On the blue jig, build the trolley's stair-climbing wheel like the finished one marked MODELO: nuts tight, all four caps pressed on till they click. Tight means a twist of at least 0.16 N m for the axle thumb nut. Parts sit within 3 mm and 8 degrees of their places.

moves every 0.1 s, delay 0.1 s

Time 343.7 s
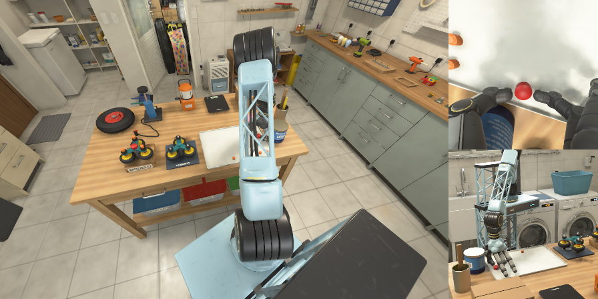C550 R559704452500600500443500583036t500469658i530625657m500529660r470625657e524550381

hold
Rt500504500m500495500
Rt500503500m500495500
Rt500498500m500499500
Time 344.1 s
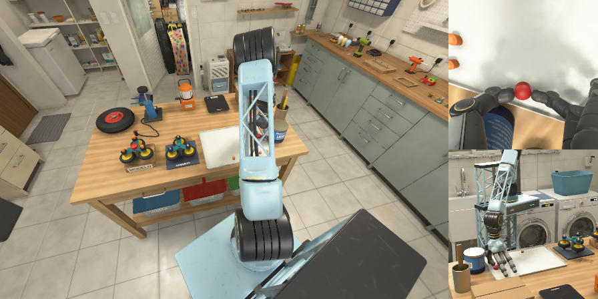C550 R559704453500600500443500583027t500473658i530625657m500523661r470625657e524550381

Rt500501499i500497502m500496498r500497502
Rt500501498i500493506r500495505
Rt500504498i500493506m500495498r500493506
R500498500i500494505r500492506
R500496500t500503499i500493505
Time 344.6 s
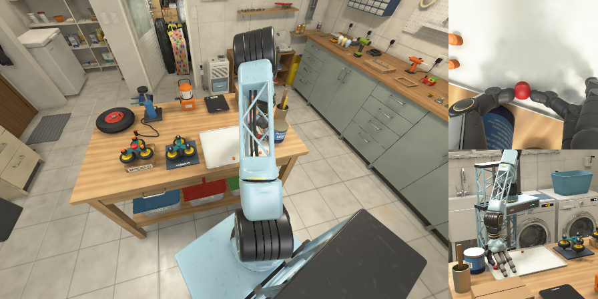C550 R559703452500600500443500583025t500473657i530617663m500522659r470616664e524550381

R500495500t500503499i500493505m500495499r500495504
R500493499t500504499i500493505m500494498r500494504
R500486499i500493505m500493498r500492505
R498476499t500506498i500493504m500492497
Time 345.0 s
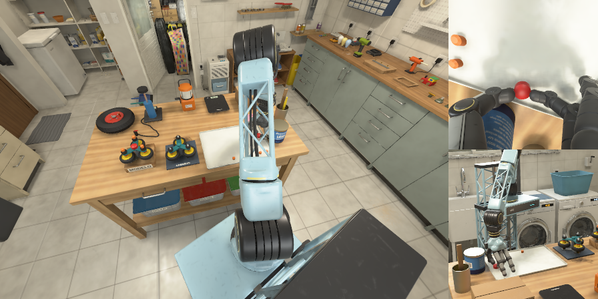C550 R559698452500600500444500583025t500473658i530608669m500521660r470608669e523548379

R494464498i500494504r500493504e491481483
R487456496t500507497i500494503m500490496r500493504e487476478
R476455493i500494503r500492504e484474474
R468460490499499500500t500507497i500495503m500489495r500493504e481475472
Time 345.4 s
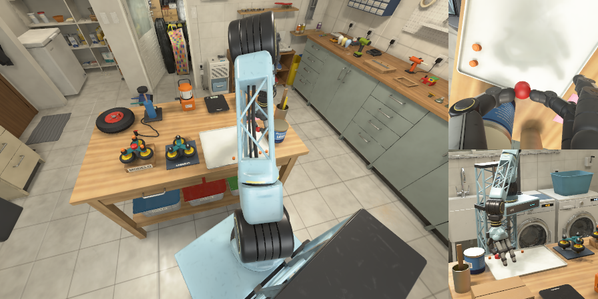C550 R554683451500600501444500583025t500473658i530601673m500521660r470601673e518538370

R458470487499498500500i500494503r500495503e479479474
R452479485499498500500e477482475
R449487485500498500500r500497501e477486478
R448493484500498500500e478489481
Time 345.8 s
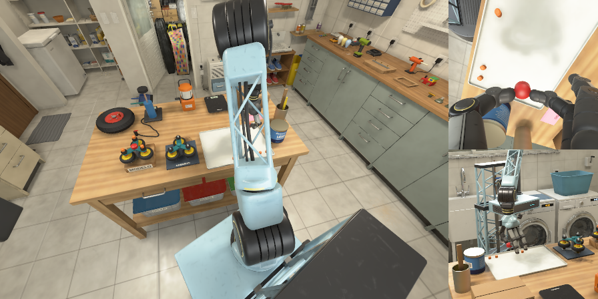C550 R531672444500600501441500581024t500473658i530596676m500521660r470595676e509529358

R448498484499497500500e478492484
R448500484e479494485
R447501484499498501500e480495485
R447500484500498501500e480495485
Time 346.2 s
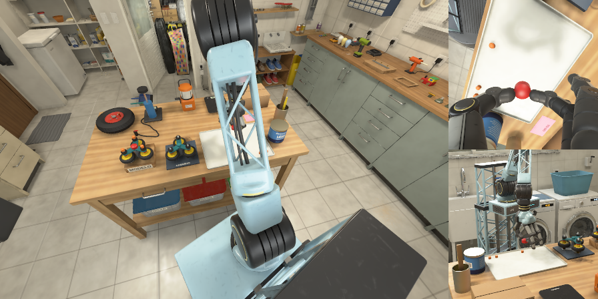C550 R511672438500600500438500579024t500473658i530596676m500521660r470595676e499526351

R448500483500498500500
R447500484500498500500
R447500484499497501500
R448500483
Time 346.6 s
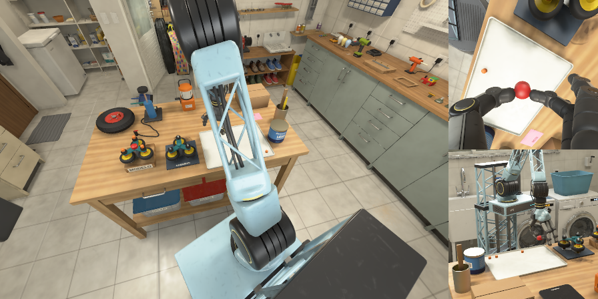C550 R488672431500600500436500577024t500473658i530596676m500521660r470595676e491525345

R448500483500498500500
R447501484500498500500
R448501484500498501500e478502488
R450501485500498501500
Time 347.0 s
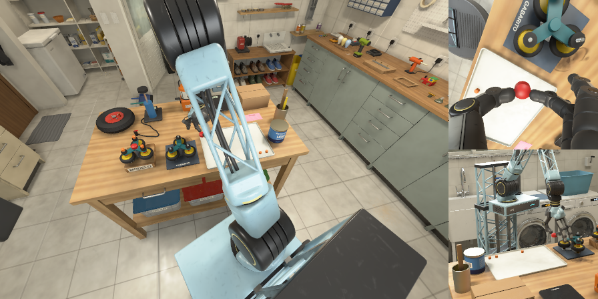C550 R465672424500600500434500575024t500473658i530596676m500521660r470595676e482525340

R451500485500497500500
R453500485
R456501486500498501500
R461503488
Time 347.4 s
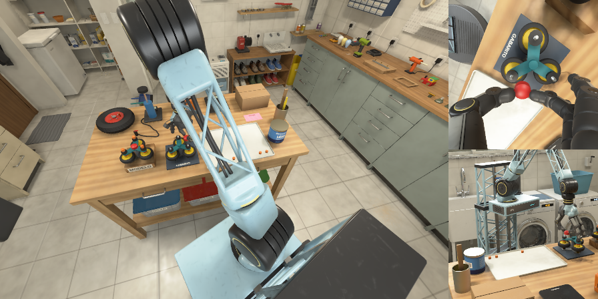C550 R444673418500600500431500572024t500473658i530596676m500521660r470595676e474527335

R474509493
R488515497500499500500
R498511499
hold
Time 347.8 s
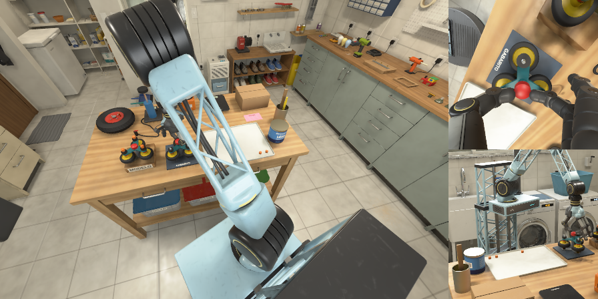C550 R437677415500600500430500572024t500473658i530596676m500521660r470595676e469530336

hold
R501500500
hold
R500500500
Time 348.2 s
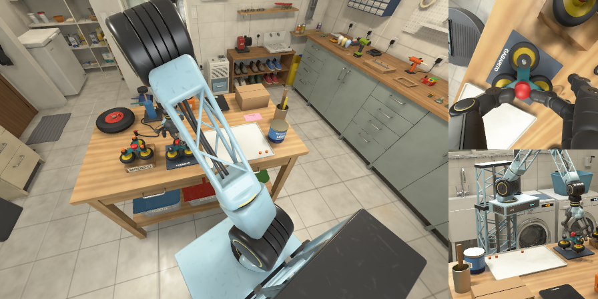C550 R437677415500600500430500572024t500473658i530596676m500521660r470595676e469530336

hold
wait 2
R501505501
R501511501
R500513501
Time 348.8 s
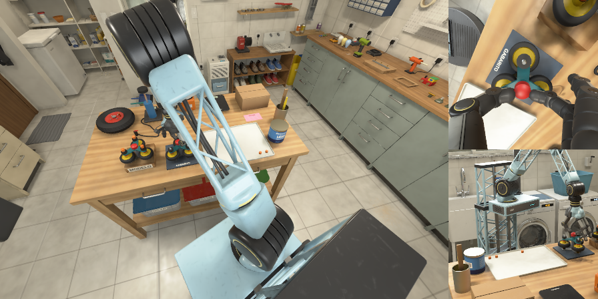C550 R437679416500600500430500572024t500473658i530596676m500521660r470595676e469531338

R500511500
R500506499
hold
hold
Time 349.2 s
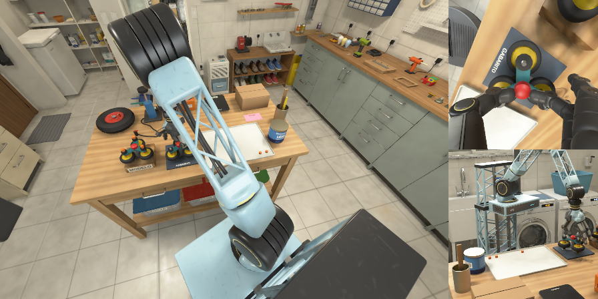C550 R437682416500600500430500572024t500473658i530596676m500521660r470595676e468532339

R500501500t500509496m500487494r500501500
R500502500t500513494i500501499m500481490r500502499
R500503500t500514493m500479488
R500504500t500515493i500499500m500478488r500499500
R500507500
R500509500
R500512500
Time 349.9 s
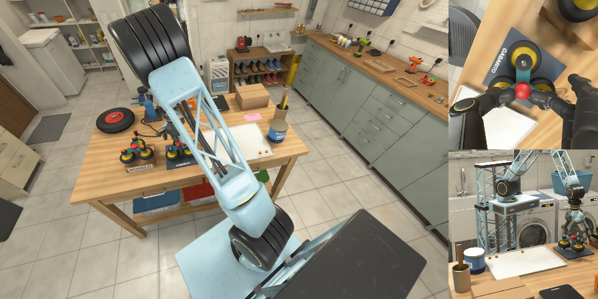C550 R437683416500600500430500572025t500474658i530595676m500522660r470595676e467532339

R500515500
R500517500
R500519500
R500521500
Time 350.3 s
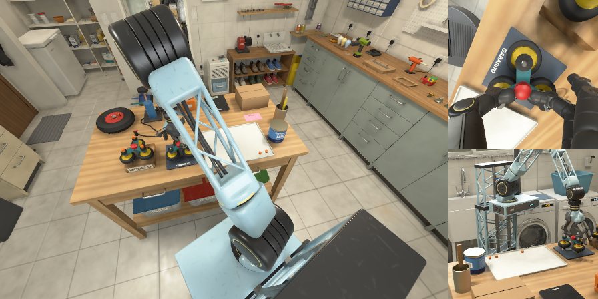C550 R437684416500600501430499572026t500473656i530595676m500522658r470595676e467533340

R500523500
hold
Rt500515497m500478493
hold
hold
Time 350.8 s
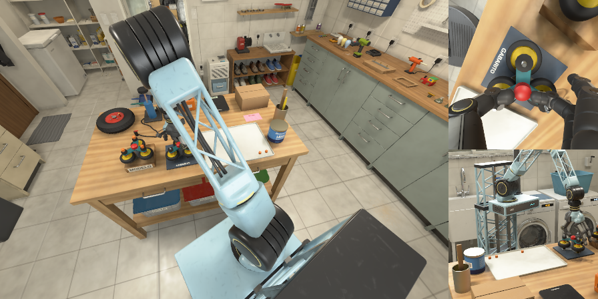C550 R437684417499600501430499572027t500473654i530595676m500523656r470595676e467533341

R500523500
R500525500
R500525500
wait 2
R500512500t500514499m500479496
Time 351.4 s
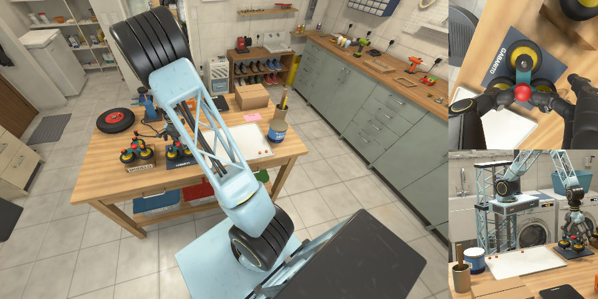C550 R437684417499600501430499572027t500473654i530595676m500523655r470595676e466533341

R500502500
R500500500t500512498m500481495
R500501500t500510498m500485496
R500500500t500507498m500489497
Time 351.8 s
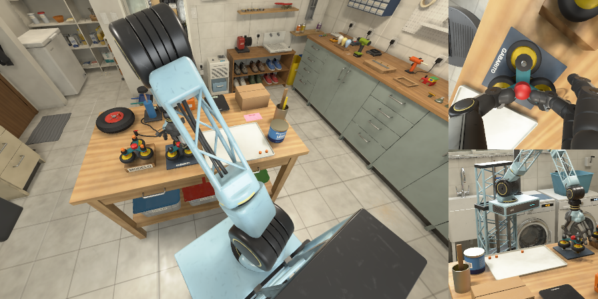C550 R437683416500600500430500572025t500473658i530595676m500522659r470595676e468532339

R500499500t500505499i500502499m500493498r500502499
R500499500i500505498r500505498e497500497
R500496500t500504498i500506498m500494498r500506498
R500487499t500503498i500507497m500496498r500507497
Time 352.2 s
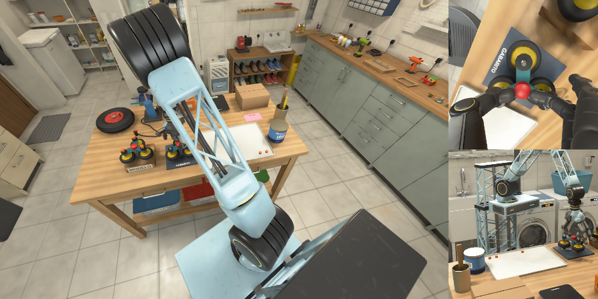C550 R437682416500600500430500572024t500473659i530599674m500521661r470599674e468532338

R503476500500502500500i500508496r500508496
R512469499500508500500t500502499i500509494m500497498r500509494
R524469497500516500500i500510494r500510494
R538482495500525500500i500509494m500498498r500509494
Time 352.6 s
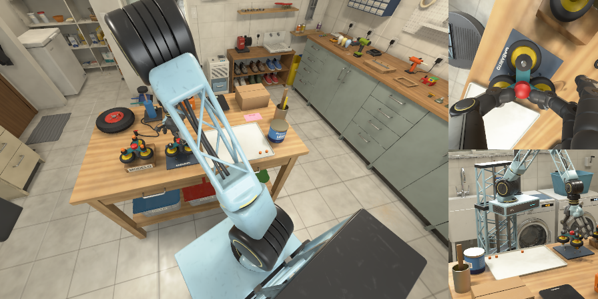C550 R443672415500600500440500580024t500473659i530610668m500521661r470609668e473526332

R548496495500531500500i500508495r500508495
R551505495499534500500i500506496r500506495
R552507495499534500500i500504496r500505496
R552508494500534499500i500504496m500498499r500504496
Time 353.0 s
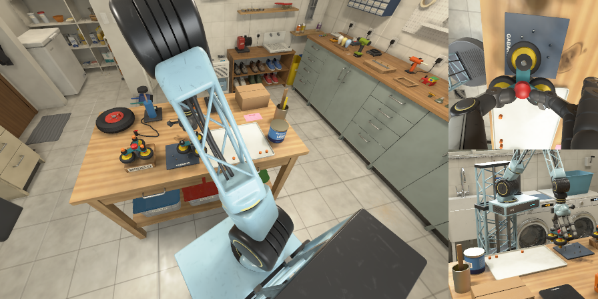C550 R464673413499600500485500599024t500474659i530618663m500521661r470616664e478522330

R551508493500534499500i500504496e502499500
R551508494500534500500i500506495r500507494e501501503
R550509494500533500500i500507494e503502507
R549510494500532499500e505503509
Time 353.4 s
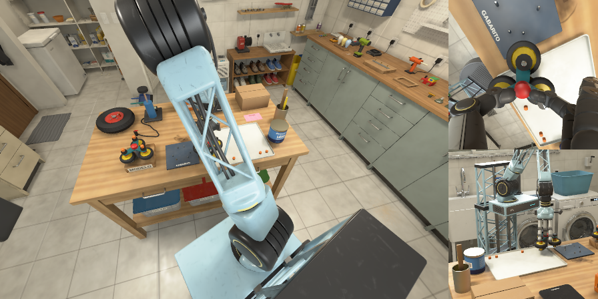C550 R486678410499600500536500593024t500474659i530619662m500521662r470619662e479522332

R548511494499531499500e504505512
R546512495500530499500
R543514495500528499500m500499498
R538517495500525500500t500501499m500498498
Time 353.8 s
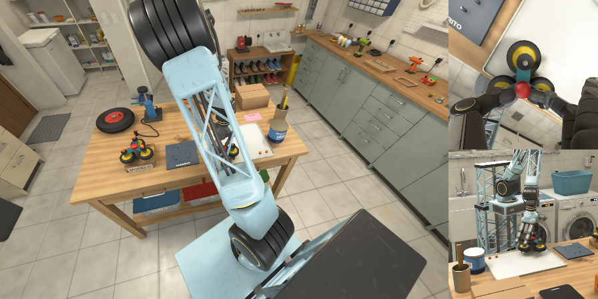C550 R506683408500600500574500567025t500474658i530620661m500522662r470621661e481525338

R534522494500521499500
R525531496500513498500
R515539497501505496500t500504500i500505496m500504500r500505496
R500501502500500500500t500507502
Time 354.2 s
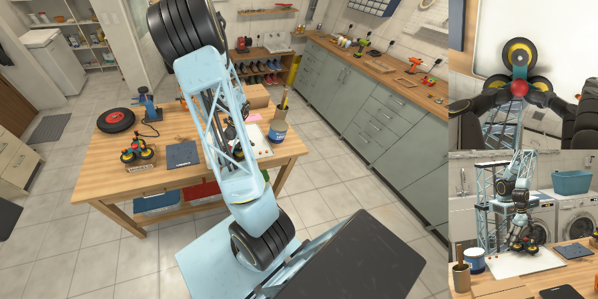C550 R515685408493600496588508548029t500467655i530621660m500519658r470621660e486527347

R498500501500499499500t500510503m500507502r500503497 B500500500
Rt500508502
R499502499t500506501
R499503500m500500501
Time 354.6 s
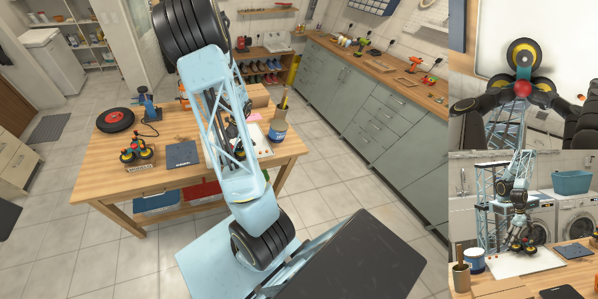C550 R514684408492600495588509547027t500474659i530625657m500525660r470624657e487526345

R500503500t500503500m500500501
Rt500498500m500503500
Rt500495500m500505500
Rt500494500
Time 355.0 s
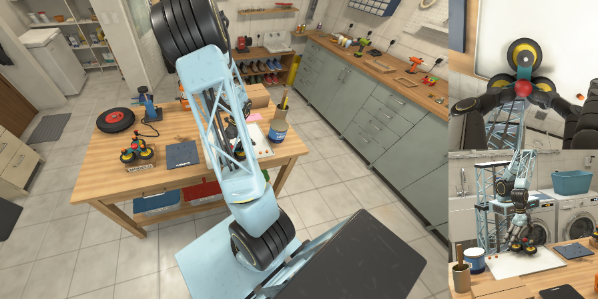C550 R514684408493600496588509547031t500473658i530625657m500527660r470624657e486526344

Rt500494500m500503500
Rt500494500
Rt500494501
Rt500494501m500502500
Rt500494501
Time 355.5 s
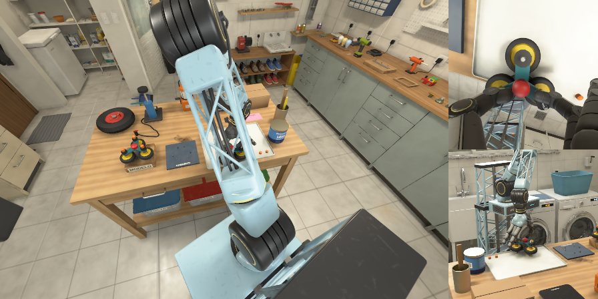C550 R514684408493600496588508547037t500468657i530625657m500529660r470624657e486526344

Rm500503500
Rt500495502
hold
Rm500503501
R498495498
R498487498t500496503
R498478499t500499501m500500501
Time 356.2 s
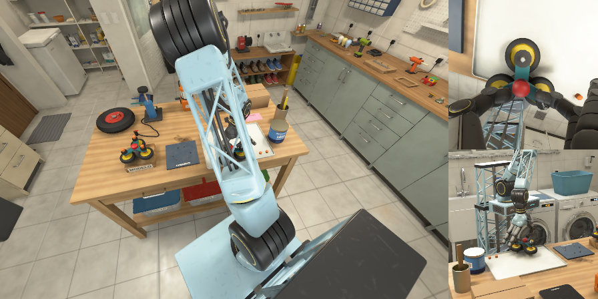C550 R514683408494600496588508548044t500465658i530625657m500532660r470624657e486525342

R499474500501498500500t500502500m500498500
R498474500500490500500t500503499
R495476498499478500500t500503499
R493480498500470499500e507489486
